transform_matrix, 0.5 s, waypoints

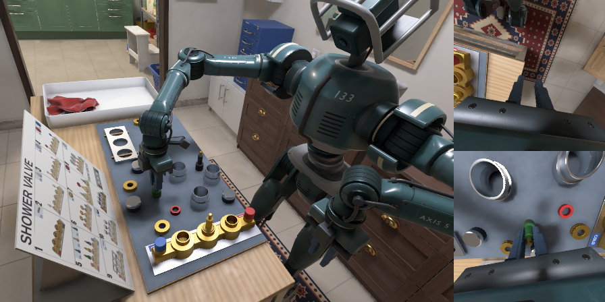R 532 -160 64, 0 1 -100, -11 99 1, 17. L 325 271 143, 0 0 -100, 0 100 0, 24. Base. Camera 738 408 649, -50 -63 -59, -83 54 13
right matrix: -0.994 -0.113 0.000 0.532 -0.113 0.994 0.007 -0.160 -0.001 0.007 -1.000 0.064; gripper: 0.017
left matrix: -1.000 0.001 -0.005 0.325 0.001 1.000 -0.002 0.271 0.005 -0.002 -1.000 0.143; gripper: 0.024
base: 0.000 0.000 0.000

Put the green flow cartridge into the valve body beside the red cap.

right matrix: -0.994 -0.113 0.000 0.529 -0.113 0.994 0.007 -0.155 -0.001 0.007 -1.000 0.088; gripper: 0.009
left matrix: -1.000 0.000 -0.005 0.325 0.000 1.000 -0.002 0.271 0.005 -0.002 -1.000 0.143
